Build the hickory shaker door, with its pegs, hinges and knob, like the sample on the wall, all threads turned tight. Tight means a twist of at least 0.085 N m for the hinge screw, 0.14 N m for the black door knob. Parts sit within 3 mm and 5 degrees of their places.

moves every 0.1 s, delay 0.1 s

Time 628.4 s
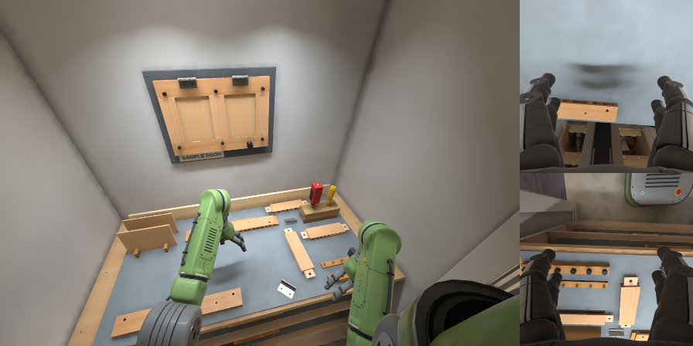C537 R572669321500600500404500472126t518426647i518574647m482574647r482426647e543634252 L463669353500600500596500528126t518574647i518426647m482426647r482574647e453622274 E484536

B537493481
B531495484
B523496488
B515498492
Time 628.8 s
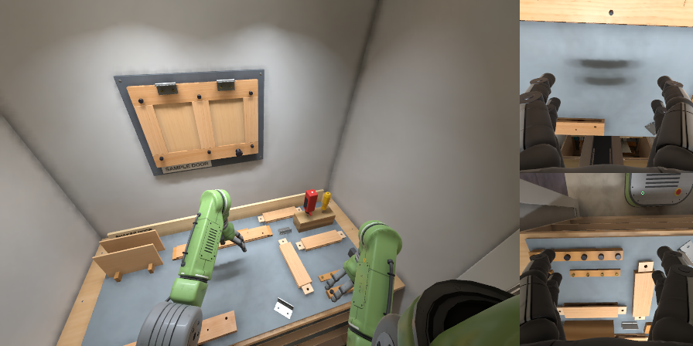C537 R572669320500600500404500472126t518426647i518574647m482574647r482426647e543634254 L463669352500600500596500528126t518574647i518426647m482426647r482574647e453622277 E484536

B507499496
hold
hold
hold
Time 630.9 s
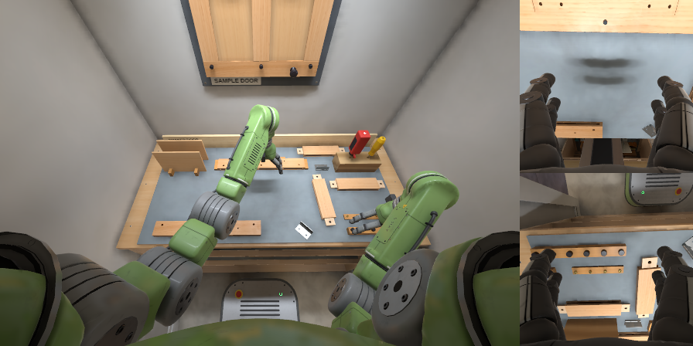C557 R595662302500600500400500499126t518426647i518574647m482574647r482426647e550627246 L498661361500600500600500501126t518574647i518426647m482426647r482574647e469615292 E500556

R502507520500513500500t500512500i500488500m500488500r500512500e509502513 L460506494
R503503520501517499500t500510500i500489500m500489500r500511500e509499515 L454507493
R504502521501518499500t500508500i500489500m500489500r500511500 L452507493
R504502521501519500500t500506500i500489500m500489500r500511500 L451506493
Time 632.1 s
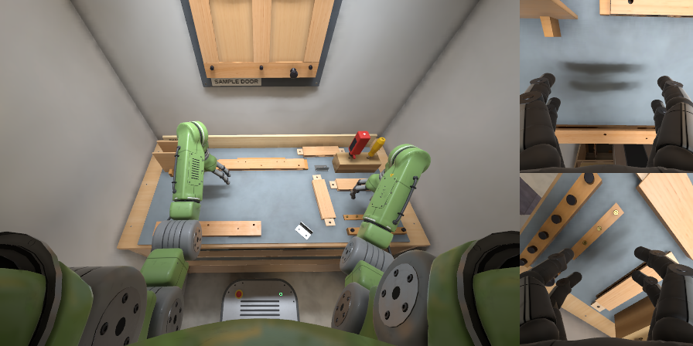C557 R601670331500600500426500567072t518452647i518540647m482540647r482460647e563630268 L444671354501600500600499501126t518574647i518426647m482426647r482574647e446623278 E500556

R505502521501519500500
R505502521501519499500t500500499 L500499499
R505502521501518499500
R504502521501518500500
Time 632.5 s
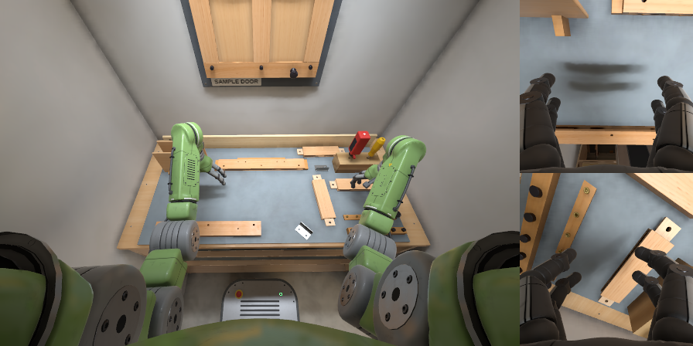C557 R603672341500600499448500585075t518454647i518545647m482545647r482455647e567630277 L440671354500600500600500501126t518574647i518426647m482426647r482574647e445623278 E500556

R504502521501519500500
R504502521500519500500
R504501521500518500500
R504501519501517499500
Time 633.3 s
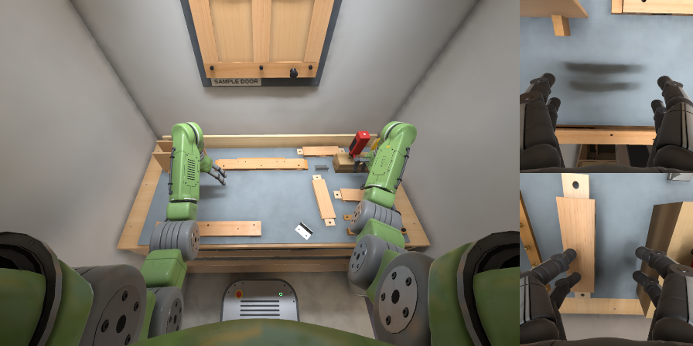C557 R607674358500600499495501600075t518454646i518545647m482545647r482455647e572624291 L441671354500600500600500501126t518574647i518426647m482426647r482574647e445623278 E500556

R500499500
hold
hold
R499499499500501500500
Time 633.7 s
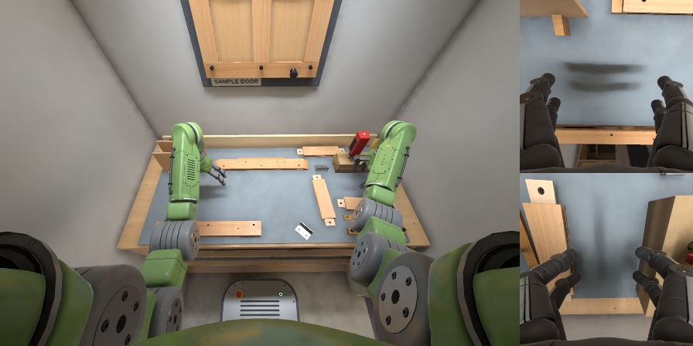C557 R607674360500600500498500600075t518454646i518545647m482545647r482455647e572623292 L441671354500600500600500501126t518574647i518426647m482426647r482574647e445623278 E500556

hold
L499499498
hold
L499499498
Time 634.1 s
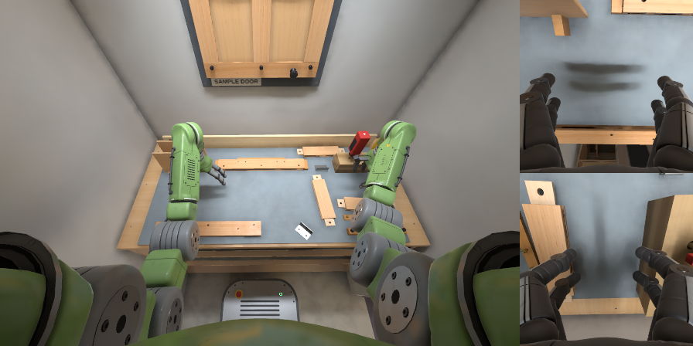C557 R607674360500600500499500600075t518454646i518545647m482545647r482455647e572623292 L441671354500600500600500501126t518574647i518426647m482426647r482574647e445623278 E500556

hold
hold
hold
R495498491t500501500i500499500m500499500r500501500
R490498481498501500500t500510500i500487499m500487499r500513499
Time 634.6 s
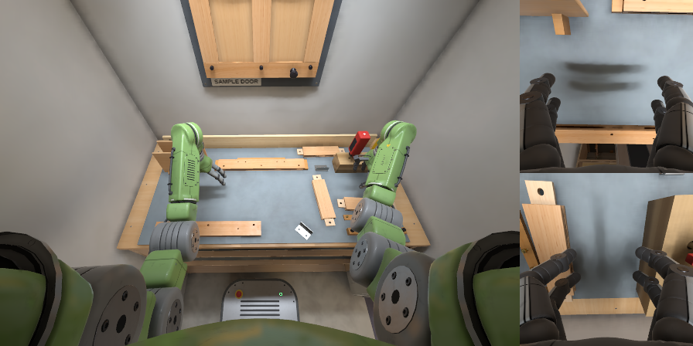C557 R607674360500600500499500600075t518454646i518545647m482545647r482455647e572623292 L440671353500600500600500501126t518574647i518426647m482426647r482574647e445623278 E500556

R485498472497502500500t500503500i500498500m500498500r500502500
R482498466497503500500t500507499i500491499m500491499r500509499
R481498463496503500500t500499500i500502500m500502500r500498500
R481498464495502500500
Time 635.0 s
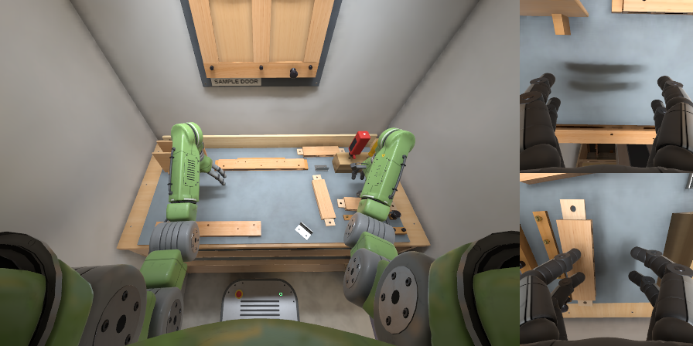C557 R601674347500600496502504600061t518461646i518538646m482538646r482462646e568629283 L440671353500600500600500501126t518574647i518426647m482426647r482574647e445623278 E500556

R484498471496502500500
R488499479497502500500
R493499488
hold
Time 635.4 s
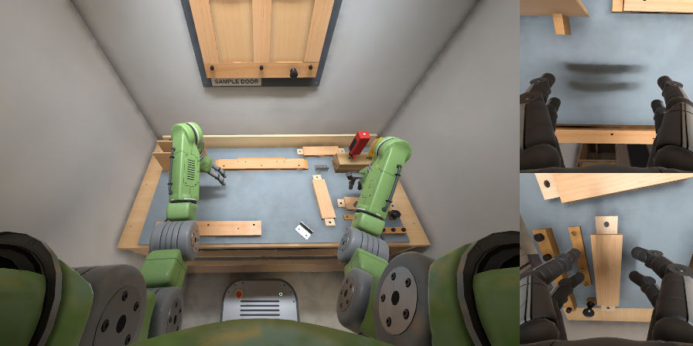C557 R595673336500600492505508600065t518460646i518540646m482540646r482460646e563632275 L441671354500600500600500501126t518574647i518426647m482426647r482574647e445623278 E500556

hold
hold
hold
hold
R499499498
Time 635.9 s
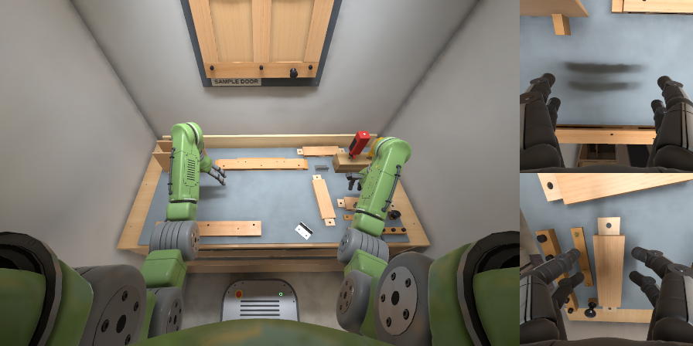C557 R595673335500600491505509599065t518460646i518540646m482540646r482460646e562632274 L440671353500600500600500501126t518574647i518426647m482426647r482574647e445623278 E500556

R499499497
hold
hold
hold
R500508499e499499500
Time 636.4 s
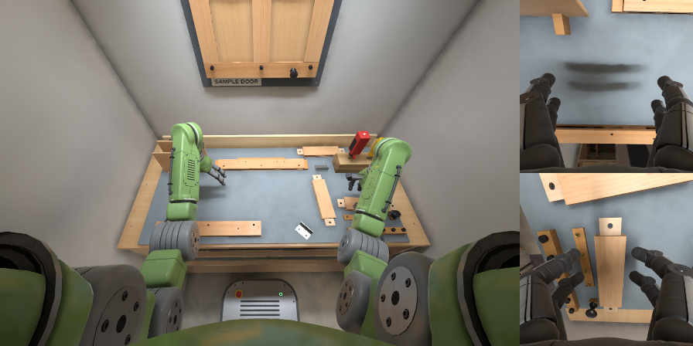C557 R595673335500600491505509599065t518460646i518540646m482540646r482460646e562632273 L440671354500600500600500501126t518574647i518426647m482426647r482574647e445623278 E500556

R499517499e499503498
R499523499
R499524499
R499522500 L499499499
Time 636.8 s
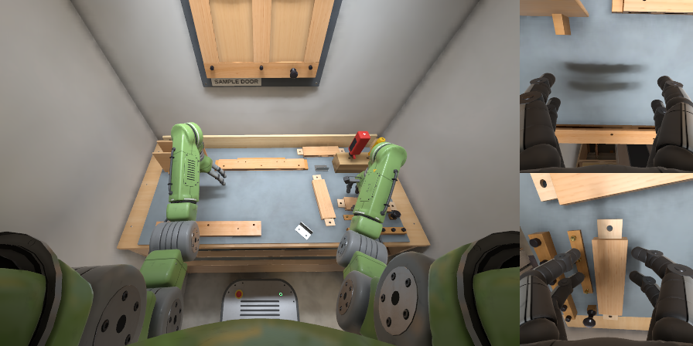C557 R595680335500600491505509599065t518460646i518540646m482540646r482460646e562633273 L440671354500600500600500501126t518574647i518426647m482426647r482574647e445623278 E500556

R499520499t500503500i500497500m500497500r500503500
R500512499t500504500i500494500m500494500r500506500
R500504499501500501500t500515498i500478496m500478496r500522496
Rt500501500i500498500m500498500r500502500
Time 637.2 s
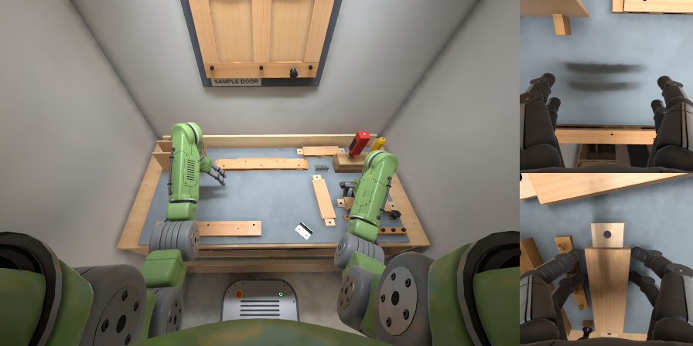C557 R594688335500600491505509599062t518461646i518539646m482539646r482461646e561636272 L440671353500600500600500501126t518574647i518426647m482426647r482574647e445623278 E500556

R499499499500500500500t500499501
Ri500503501
Rt500513498i500481497m500481497r500518497
Rt500527492i500463488m500463488r500537488
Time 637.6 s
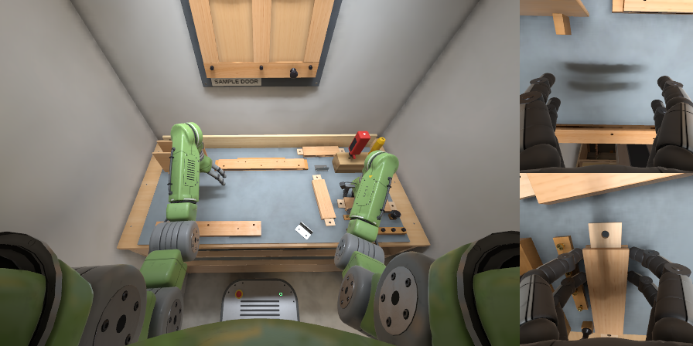C557 R594689335499600491505509599056t518463647i518536646m482536646r482464646e561636272 L440671353500600500600500501126t518574647i518426647m482426647r482574647e445623278 E500556

Rt500536486i500451477m500451478r500549478
hold
Rt500533487r500547478
Ri500453478
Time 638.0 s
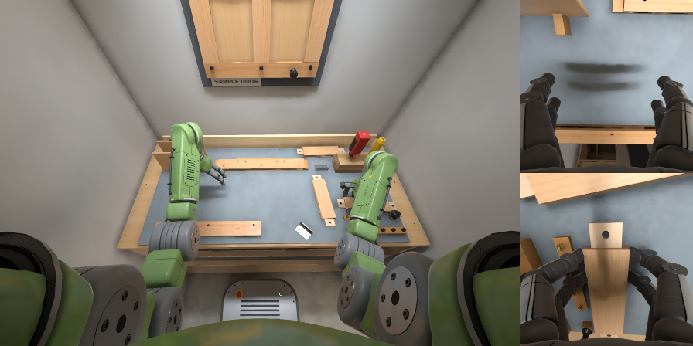C557 R594689335499600491505509599049t518467646i518533646m482533646r482468646e561636272 L440671353500600500600500501126t518574647i518426647m482426647r482574647e445623278 E500556

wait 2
R499488499
R497478499500499500500
R489479498500494500500
R478486498500489500500
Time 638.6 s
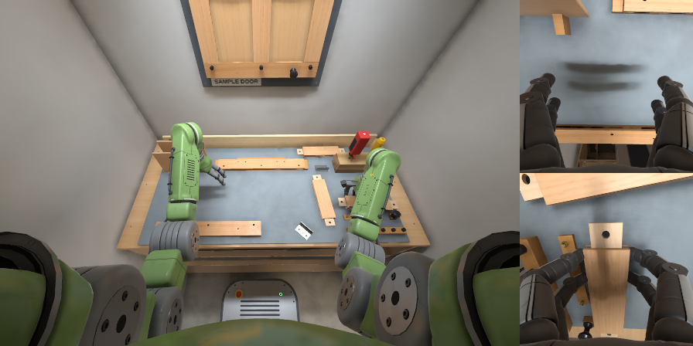C557 R594684335499600491505509600049t518468646i518533646m482533646r482468646e561635272 L440671353500600500600500501126t518574647i518426647m482426647r482574647e445623278 E500556

R469490498500486500500
R465492498500483500500
R464493498500482500500
R464493498500482500500
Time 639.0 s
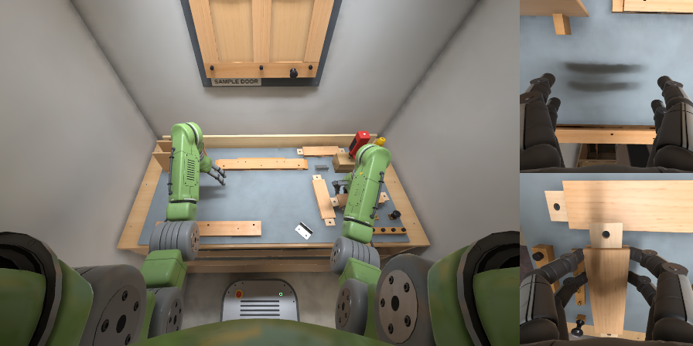C557 R582680335501600492484508598049t518468646i518533646m482533646r482468646e556635269 L440671353500600500600500501126t518574647i518426647m482426647r482574647e445623278 E500556

R463494498500483500500
R464495497500483500500
R464496497500482500500
R464497498500482500500
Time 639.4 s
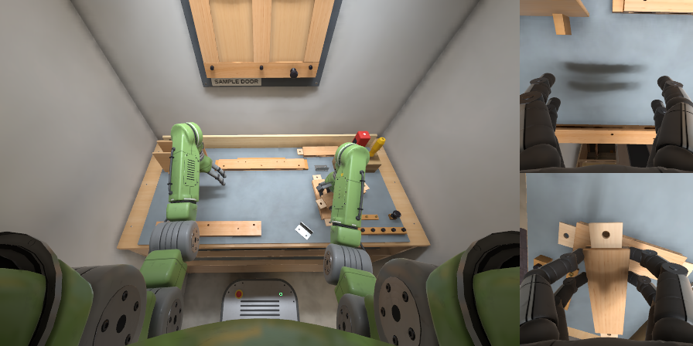C557 R566677334503600492459508591049t518468646i518533646m482533646r482468646e551634265 L440671353500600500600500501126t518574647i518426647m482426647r482574647e445623278 E500556

R464498498500482500500
R464499498500482500500
R464499498500483500500
R464499497500483501500
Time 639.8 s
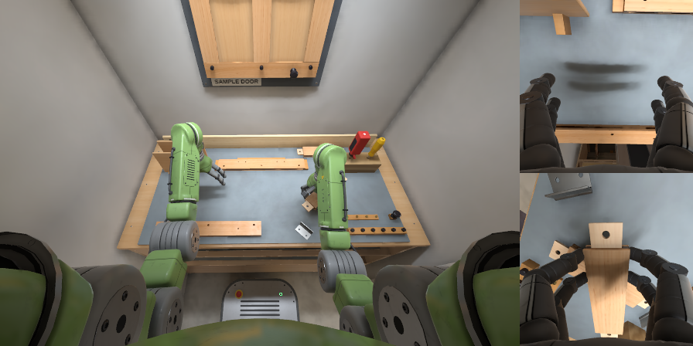C557 R551677333506600493435509576049t518468646i518533646m482533646r482468646e547634263 L440671354500600500600500501126t518574647i518426647m482426647r482574647e445623278 E500556

R465499497500482501500
R465500497500482500500
R464501498500483500500e492494500 Le500501501
R464503498500483501500e492495502
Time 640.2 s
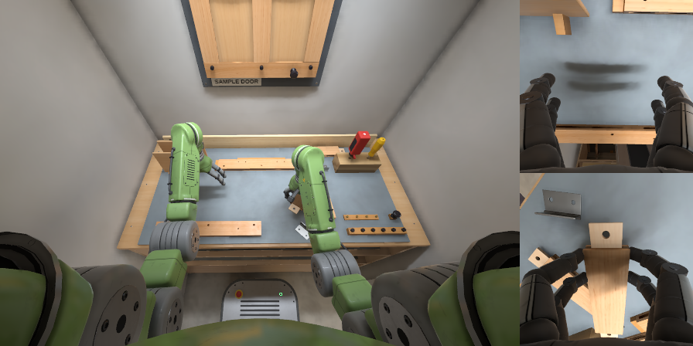C557 R535677333508600495418509556049t518468646i518533646m482533646r482468646e543634262 L440671354500600500600500501126t518574647i518426647m482426647r482574647e445623278 E500556

R464504498501482501500e491500503
R465506497501482500500e491503503
R465506497500483500500e490501503
R465507498500483501500e490500505
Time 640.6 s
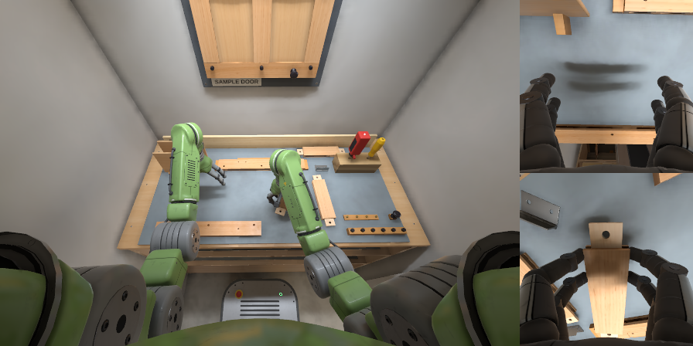C557 R521679332508600496407509535049t518468646i518533646m482533646r482468646e539633263 L440671354500600500600500501126t518574647i518426647m482426647r482574647e446624278 E500556

R466507498501483501500
R468507498501484501500
R475506497500487501500
R482503498500491501500
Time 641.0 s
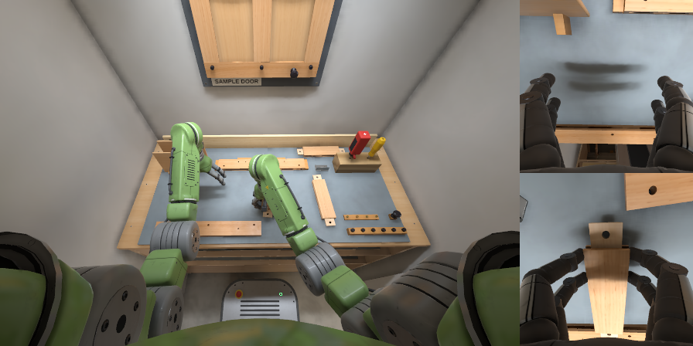C557 R504683331509600499401509507049t518468646i518533646m482533646r482468646e534633265 L440671354500600500600500501126t518574647i518426647m482426647r482574647e446624278 E500556

R491501499501495500500
hold
R501499498501500501500
hold
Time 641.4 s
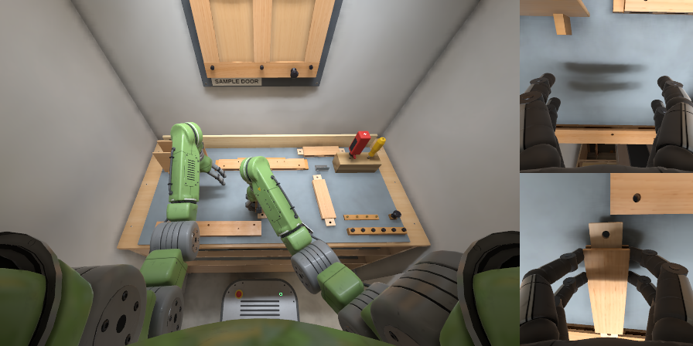C557 R499684331509600499400509498049t518468646i518533646m482533646r482468646e533633266 L441671353500600500600500501126t518574647i518426647m482426647r482574647e446624278 E500556

R501499499
hold
hold
hold
R501499500
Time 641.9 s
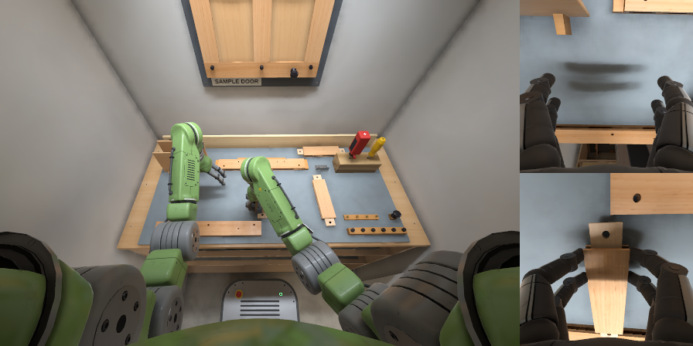C557 R499684331508600500400508498049t518468646i518533646m482533646r482468646e533633265 L440671353500600500600500501126t518574647i518426647m482426647r482574647e446624278 E500556

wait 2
R501499499
hold
R501502499t500532488m500453477
R501507499502501501500
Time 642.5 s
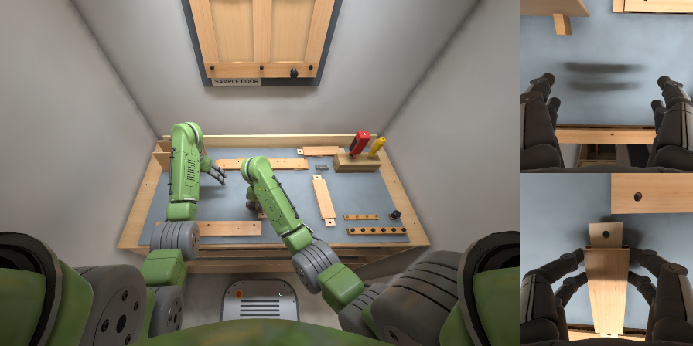C557 R500684331508600500400508498049t518468646i518533646m482533646r482468646e533633266 L440671353500600500600500501126t518574647i518426647m482426647r482574647e446624278 E500556

R502509500502501502500
R501508503
R501505507
R501502509
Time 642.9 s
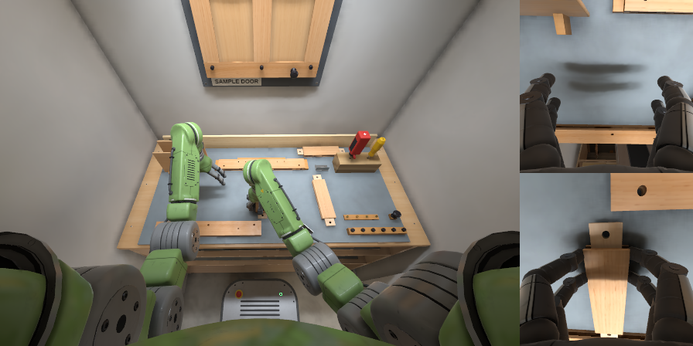C557 R500688333507600501400507499049t518468646i518533646m482533646r482468646e533635265 L440671354500600500600500501126t518574647i518426647m482426647r482574647e446624278 E500556

R500499510
R500498512
R500499511
R501499509
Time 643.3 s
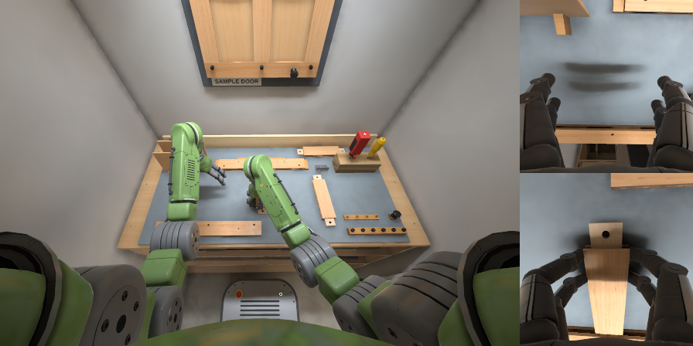C557 R500689337507600501400507499049t518468646i518533646m482533646r482468646e532634269 L440671354500600500600500501126t518574647i518426647m482426647r482574647e446624278 E500556

R501499507
R501499506
R500499504
hold
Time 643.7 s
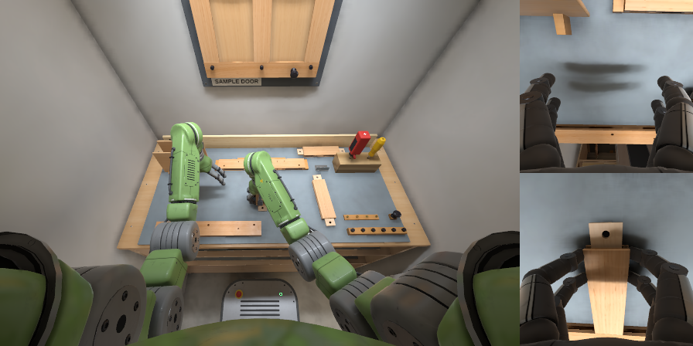C557 R500689341507600501400507499049t518468646i518533646m482533646r482468646e531633272 L440671353500600500600500501126t518574647i518426647m482426647r482574647e446624278 E500556

hold
hold
Rt500524493i500462486m500462486r500537487
Rt500509498i500486497m500486497r500513497
Rt500499500i500500501m500501500r500500501
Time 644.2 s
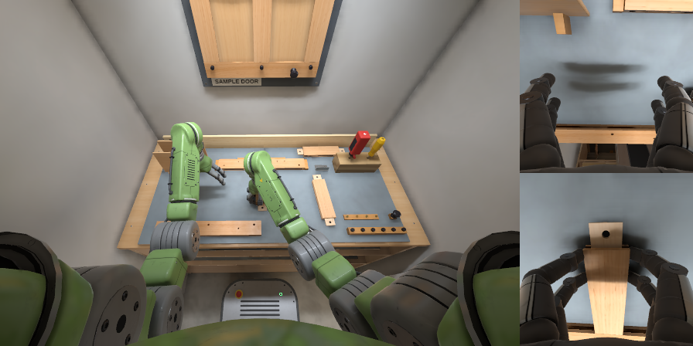C557 R500689341507600501400507499051t519466646i518534646m482534646r482467646e531633273 L440671354500600500600500501126t518574647i518426647m482426647r482574647e446624279 E500556

Rt500499500i500501500m500501500r500499500
Rt500499500i500501500m500501500r500499500
Rt500499500i500501500m500501500r500499500
R501499499t500495500i500505500m500505500r500495500
Rt500490500i500510500m500510500r500490500
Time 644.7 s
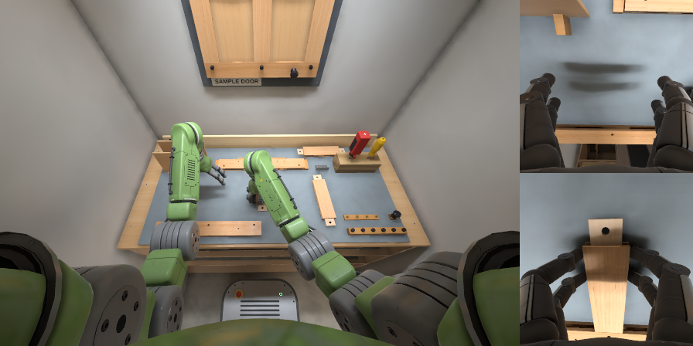C557 R500689342507600501400507499055t519464646i518536647m482536646r482465646e531633272 L440671354500600500600500501126t518574647i518426647m482426647r482574647e446624278 E500556

Rt500492500m500508500r500492500
Ri500505500m500504500
R500498499m500502500r500498500
R501489499t500498501i500502500m500502500r500498500
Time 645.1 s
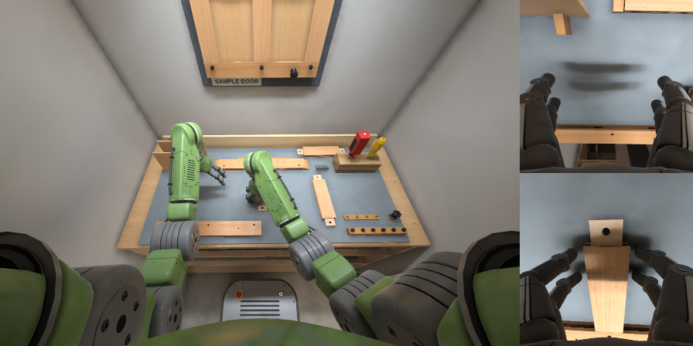C557 R500688341507600501400507499073t519456646i518545647m482544646r482456647e531633272 L440671354500600500600500501126t518574647i518426647m482426647r482574647e446624278 E500556

R504480499r500498500
R518480499t500499500i500501500
R533484499499499501500
R544489499
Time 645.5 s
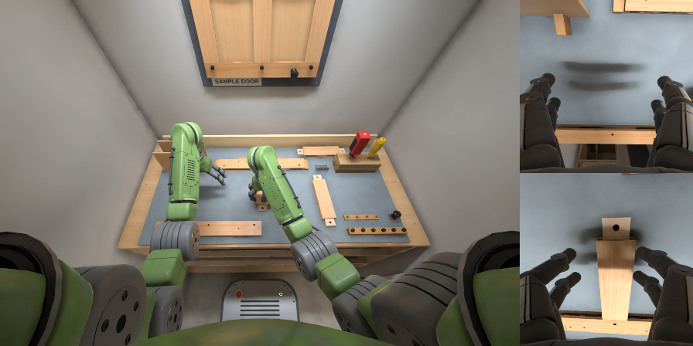C557 R505681341506600501400506499076t519454647i518546647m482546646r482455647e532632272 L441671353500600500600500501126t518574647i518426647m482426647r482574647e446624278 E500556

R549493499500499501500
R551495499500498501500
R550495499499498501500
R550494499499499501500
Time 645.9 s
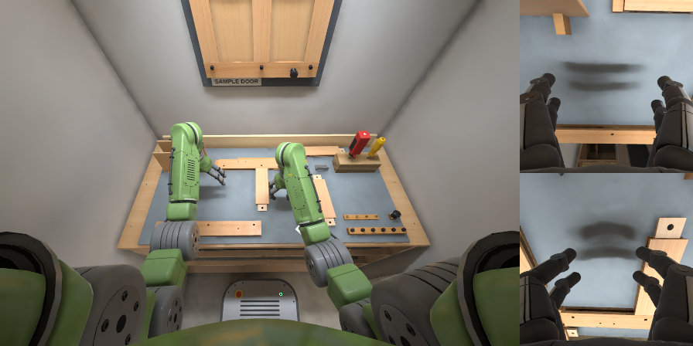C557 R523679342504600501400504497076t519454646i518546647m482546646r482454647e540632268 L440671354500600500600500501126t518574647i518426647m482426647r482574647e445624278 E500556

R550494499500499500500
R550494499500499500500
R549494498500499501500
R547495499500498501500
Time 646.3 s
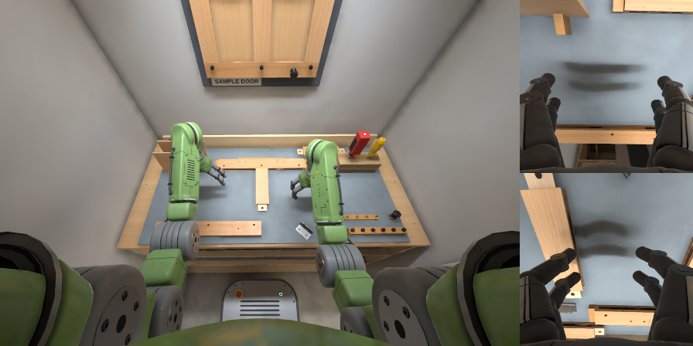C557 R547676341501600500400501494076t519454646i518546647m482546646r482454647e546631266 L440671354500600500600500501126t518574647i518426647m482426647r482574647e445624278 E500556

R543495499
R534496499500499500500
R524497499
R512498499
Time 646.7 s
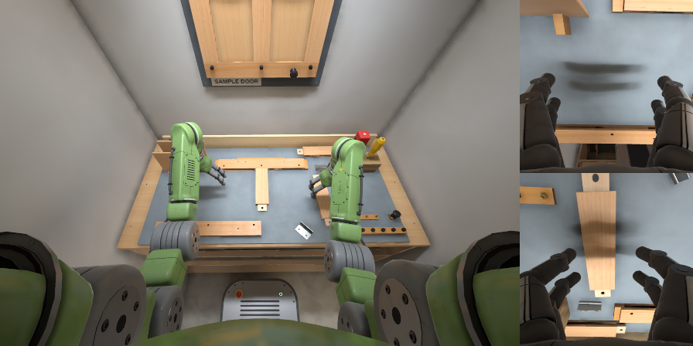C557 R564674341500600500400500492076t519454646i518546647m482546646r482454647e551630267 L440671354500600500600500501126t518574647i518426647m482426647r482574647e445624278 E500556

hold
hold
hold
hold
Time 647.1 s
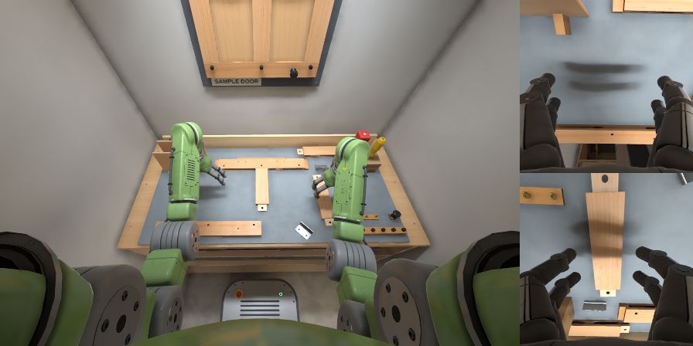C557 R566674341500600500400500492076t519454646i518546647m482546646r482454647e552629267 L440671354500600500600500501126t518574647i518426647m482426647r482574647e445624278 E500556

hold
hold
R499499499
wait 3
R500508499
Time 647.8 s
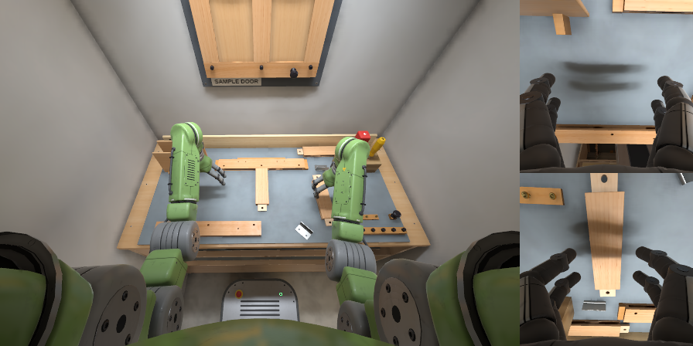C557 R566674341500600500400500492076t519454646i518546647m482546646r482454647e552629267 L440671354500600500600500501126t518574647i518426647m482426647r482574647e445624278 E500556

R500518500
R500523500
R500524500500500500500
R500523499
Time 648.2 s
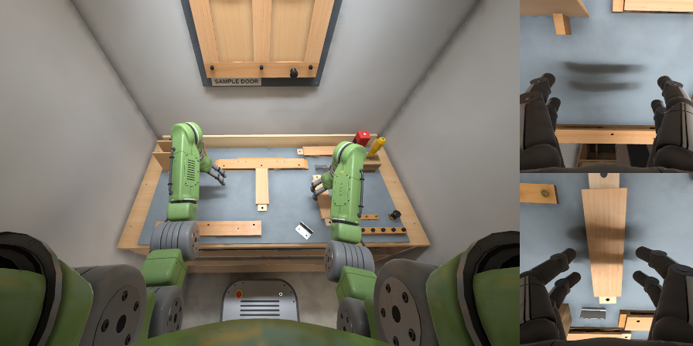C557 R566681342500600500400500492076t519454646i518546647m482546646r482454647e551632267 L440671354500600500600500501126t518574647i518426647m482426647r482574647e445624278 E500556

R499520499
R499511499
hold
hold
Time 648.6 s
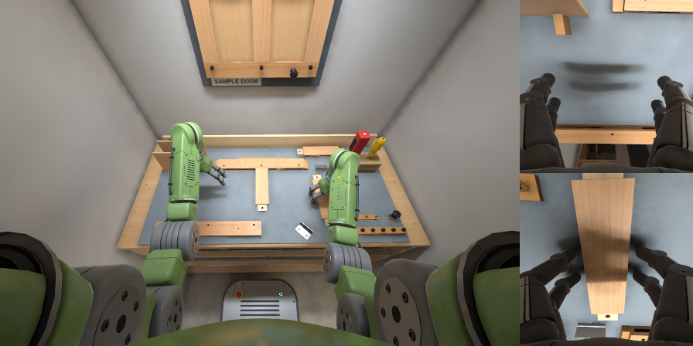C557 R566689342500600500400500492076t519454646i518546647m482546646r482454647e551634266 L440671353500600500600500501126t518574647i518426647m482426647r482574647e445624278 E500556

Rt500503500i500498500m500497500r500503500
Rt500505500i500492500m500495500r500505500
Rt500505500i500490500m500495500r500505500
Rt500505500i500495500m500495500r500505500
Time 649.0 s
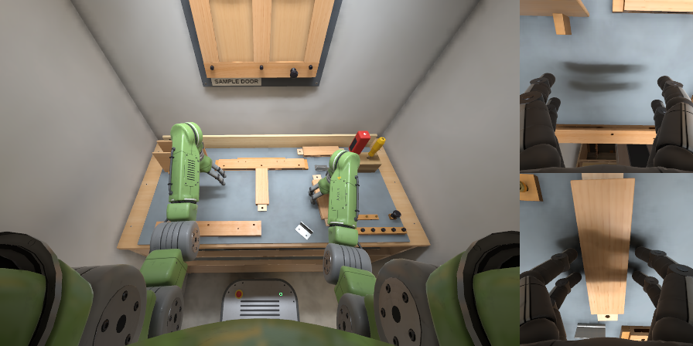C557 R566689342500600500400500492073t519455646i518545647m482545646r482456647e551634266 L440671354500600500600500501126t518574647i518426647m482426647r482574647e445624278 E500556

Rt500505500i500496500m500495500r500505500
Rt500501500i500499500m500499500r500501500
Rt500508499i500486497m500488498r500512498
Rt500502500i500499500m500498500r500502500
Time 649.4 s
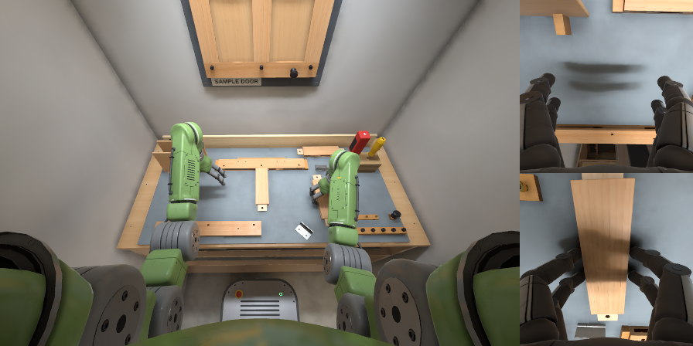C557 R566689342500600500400500492059t519462646i518537647m482539647r482462647e551634266 L440671354500600500600500501126t518574647i518426647m482426647r482574647e445624278 E500556

Rt500507500i500491499m500490499r500510499
Rt500500501i500503501m500502501r500500501
Rt500505499i500492499m500493499r500508499
Rt500519495i500472492m500473493r500526493
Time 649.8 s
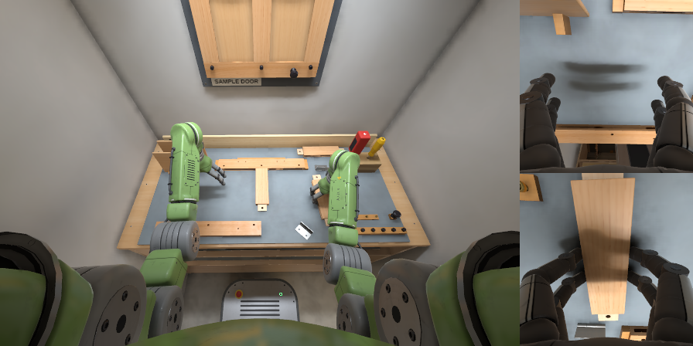C557 R566689342500600500400500492054t519465647i518534647m482535646r482465646e551634266 L440671354500600500600500501126t518574647i518426647m482426647r482574647e445624278 E500556

Rt500531489i500456481m500456482r500543482
Rt500534487i500452477m500453478r500547478
Rm500454479
Ri500454478
hold
Rr500546479
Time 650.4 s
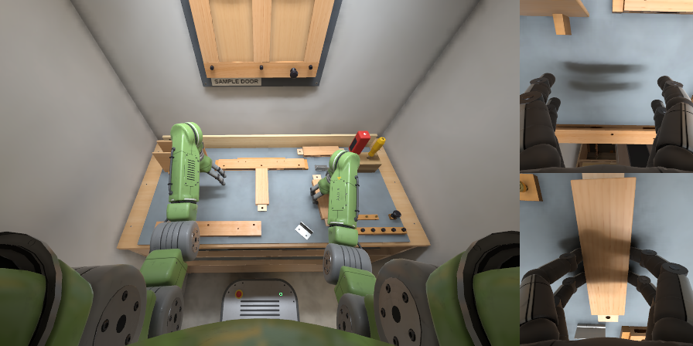C557 R566689342500600500400500492049t519467646i518532646m482532646r482467646e551634266 L440671353500600500600500501126t518574647i518426647m482426647r482574647e445624278 E500556

hold
R500497499
R500489499
R498482500
R486485503500501500500
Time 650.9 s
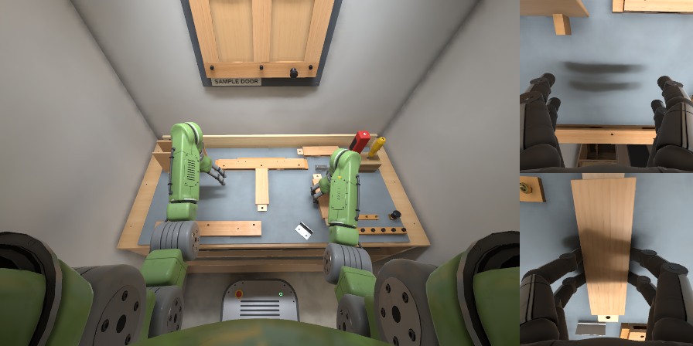C557 R566686342500600500400500492049t519467646i518532646m482532646r482467646e551634266 L440671353500600500600500501126t518574647i518426647m482426647r482574647e445624278 E500556

R473494506499502500500
R464501509500503500500
R461505510500503500500
R466506507500503500500
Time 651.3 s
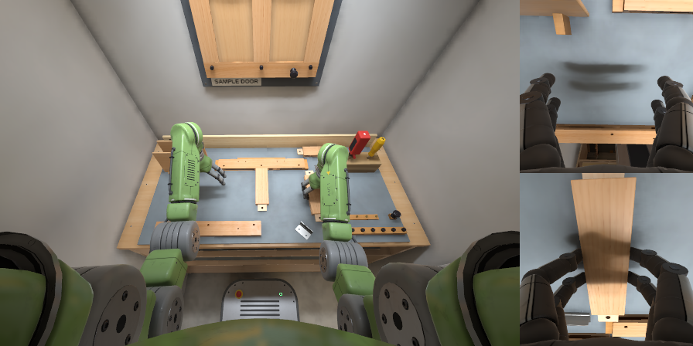C557 R556684345500600500400500495049t519467646i518532646m482532646r482467646e549633268 L440671354500600500600500501126t518574647i518426647m482426647r482574647e445624278 E500556

R475504505
R487501502
hold
hold
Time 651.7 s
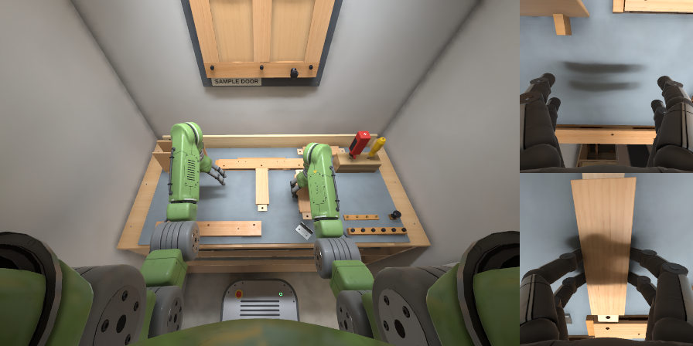C557 R545687347501600499400501498049t519467646i518532646m482532646r482467646e546634270 L440671353500600500600500501126t518574647i518426647m482426647r482574647e446624278 E500556

hold
hold
R500499499500501500500
R500502501
